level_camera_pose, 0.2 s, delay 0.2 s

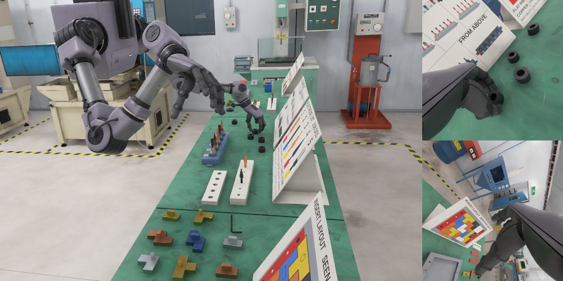R -46 222 727, -9 82 -57, 89 -19 -41, 96, tips 15 -12 123, 26 105 124, 5 106 125, -16 106 122, -40 102 103. L 200 645 1709, 0 100 0, -85 0 52, 34, tips 15 -23 124, 23 -72 125, 5 -71 125, -11 -40 66, -27 -37 59. Base. Camera 666, -2 38 93, 100 6 0
R489556432491582443589481459096t500500500i500500500m500500500r500500500l500500500 L550661677500600500415500552034t500500500i500500500m500500500r500500500l500500500 B500500500

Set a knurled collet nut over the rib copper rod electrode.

L550662677500600500415500552027i500504500m500509500l499500499
